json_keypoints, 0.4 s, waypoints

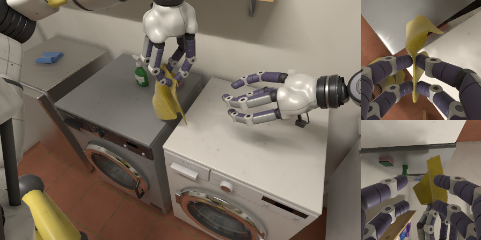R 740 105 238, -15 87 -47, -99 -17 0, 50, tips 29 -38 235, 29 38 235, -29 38 235, -29 -38 234. L 648 313 294, 4 8 -100, 94 -34 1, 2, tips 31 0 232, 29 -28 232, -29 -25 232, -29 1 231. Camera 230 -129 704, 49 48 -73, 67 -74 -4
{"right": {"points": [757.4, 0.2, 293.8, 774.0, 110.5, 237.5, 705.0, 98.8, 237.7], "thumb": [29.5, -37.6, 234.5], "index": [29.5, 38.0, 234.6], "middle": [-29.5, 38.0, 234.6], "ring": [-29.5, -37.9, 234.5]}, "left": {"points": [643.6, 302.8, 413.7, 658.7, 309.2, 294.3, 638.0, 316.6, 294.1], "thumb": [30.8, -0.1, 232.0], "index": [29.5, -27.7, 231.7], "middle": [-29.5, -25.5, 232.1], "ring": [-29.5, 0.6, 231.4]}}

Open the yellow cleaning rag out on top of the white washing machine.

{"right": {"points": [756.8, 0.0, 294.1, 773.6, 110.4, 238.0, 704.6, 98.7, 238.1], "thumb": [29.5, -37.3, 234.7], "index": [29.5, 37.2, 234.2], "middle": [-29.5, 37.2, 234.2], "ring": [-29.5, -37.7, 234.2]}, "left": {"points": [621.7, 246.0, 416.1, 639.1, 250.8, 297.0, 623.2, 262.9, 296.9], "thumb": [29.3, -18.6, 221.7], "index": [29.5, 0.0, 221.0], "middle": [-29.5, 2.6, 220.5], "ring": [-29.5, -26.8, 215.7]}}
